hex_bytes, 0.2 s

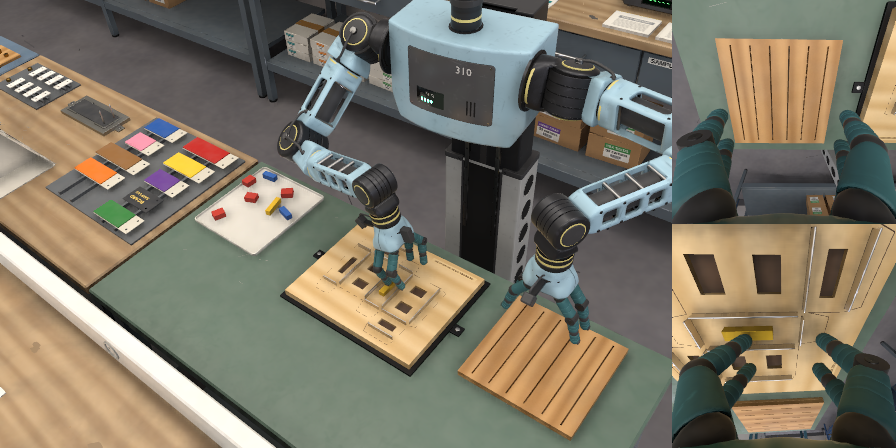R 36 1072 999, 22 97 -13, 64 -5 77, 65, tips 18 -40 131, 19 41 131, -19 40 131, -19 -40 131. L 268 972 779, 0 100 1, -76 -1 65, 112, tips 18 66 131, 19 -66 131, -19 -66 131, -19 66 131. Base. Camera 1124, -7 68 73, 99 10 0

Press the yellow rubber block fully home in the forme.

8198037CD7F47FE7F57097FF82E8058007DC8008007DA7F9800827800800800800800800800000800800800800800800800800800800800800800800800
